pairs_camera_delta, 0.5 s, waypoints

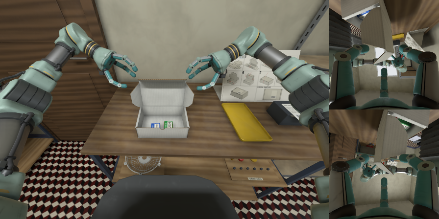R 122 -132 509, -82 52 25, -1 41 -91, 78, tips 0 -47 147, 41 24 146, -40 23 146. L -146 -141 511, 80 55 24, 0 -41 91, 77, tips 0 47 147, 40 -24 147, -40 -23 147. Base. Head 1 42. Camera 472, 0 -74 -67

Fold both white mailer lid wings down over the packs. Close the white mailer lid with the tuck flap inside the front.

R: position x=-5 y=-1 z=+2 rotation rx=+0.0 ry=-0.6 rz=+0.2 grip=+1 thumb thumb_x=+0 thumb_y=+0 thumb_z=+0 index index_x=+0 index_y=+0 index_z=+0 middle middle_x=+0 middle_y=+0 middle_z=+0 | L: position x=+3 y=+1 z=+2 rotation rx=+0.1 ry=+1.0 rz=-0.8 grip=+1 thumb thumb_x=+0 thumb_y=+0 thumb_z=+0 index index_x=+0 index_y=+0 index_z=+0 middle middle_x=+0 middle_y=+0 middle_z=+0 | base forward=+0 left=+0 turn_left=+0.0
